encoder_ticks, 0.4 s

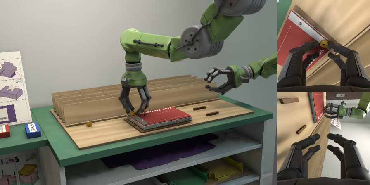R joints 14 -22 46 42 -132 101 33, 445 -37 931, 26 94 -21, 1 22 98, 19, tips 18 -17 147, 18 17 147, -18 17 147, -18 -18 147. L joints 17 -16 48 61 142 114 -15, 444 305 877, -1 0 -100, 77 64 -1, 26, tips 18 21 146, 18 -21 146, -18 -21 147, -18 21 147. Torso joints 847. Base. Camera -649 799 1257, 88 -41 -25, -43 -90 -3
2211,1802,2576,2521,546,3199,2422,19,18,-17,147,18,17,147,-18,17,147,-18,-18,147,2237,1864,2596,2743,3669,3347,1882,26,18,21,146,18,-21,146,-18,-21,147,-18,21,147,847,0,0,2048

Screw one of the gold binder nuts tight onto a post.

2211,1802,2576,2521,546,3199,2421,19,18,-17,146,18,18,147,-18,17,147,-18,-17,147,2257,1906,2548,2757,3660,3359,2484,26,18,21,146,18,-20,146,-18,-20,147,-18,21,147,848,0,0,2048
